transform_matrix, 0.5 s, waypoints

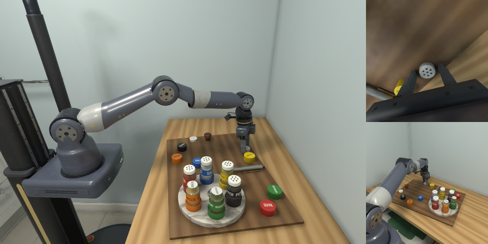R 730 206 28, 10 -4 -99, 38 92 0, 54. Base. Camera 550 -625 556, -11 90 -43, 99 9 -6
matrix: -0.917 0.385 0.105 0.730 0.383 0.923 -0.039 0.206 -0.112 0.004 -0.994 0.028; gripper: 0.054
base: 0.000 0.000 0.000

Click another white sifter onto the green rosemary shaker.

matrix: -0.917 0.385 0.104 0.730 0.382 0.923 -0.040 0.206 -0.112 0.004 -0.994 0.028; gripper: 0.024
